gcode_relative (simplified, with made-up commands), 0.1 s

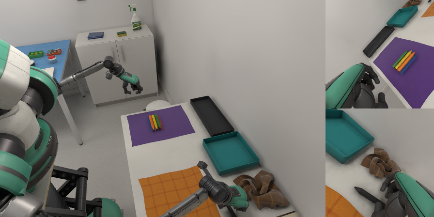R 696 -223 28, -1 0 -100, 100 7 -1, 16, tips 17 26 106, 17 69 107, 6 44 74, -10 40 66, -22 39 60. L 438 442 141, 0 1 -100, -97 26 0, 12, tips 18 -28 107, 17 -66 108, 6 -44 74, -10 -40 66, -21 -39 60. Base. Camera 403 -542 802, 15 77 -63, 97 -24 -5

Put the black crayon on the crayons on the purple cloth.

T1 G91 G1 X0.2 Y0.1 Z-5.2 A0.0 B0.0 C0.0 S15.7
T2 G91 G1 X0.0 Y0.0 Z0.0 A0.0 B0.0 C0.0 S11.6
